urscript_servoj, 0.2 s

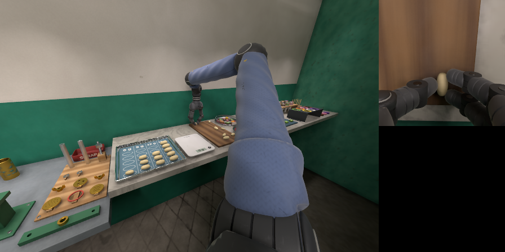R joints -19 127 -8 73 -70 42 26, 599 -917 37, 0 0 -100, 52 85 0, 10, tips 0 -17 178, 15 15 179, -15 15 179. Torso joints 373. Base. Head -56 22. Camera 105 -85 405, 51 -77 -38, -83 -56 0
servoj([-0.3401, 2.2137, -0.1387, 1.2705, -1.2261, 0.7274, 0.4484])
rq_move(238)
set_thumb([0.000, -0.017, 0.178])
set_index([0.015, 0.015, 0.179])
set_middle([-0.015, 0.015, 0.179])
set_torso([0.373])
set_base([0.000, 0.000, 0.0000])
set_head([-0.9801, 0.3878])

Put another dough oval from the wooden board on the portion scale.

servoj([-0.3404, 2.2127, -0.1385, 1.2702, -1.2256, 0.7275, 0.4483])
rq_move(255)
set_thumb([0.000, -0.012, 0.176])
set_index([0.015, 0.011, 0.177])
set_middle([-0.015, 0.014, 0.178])
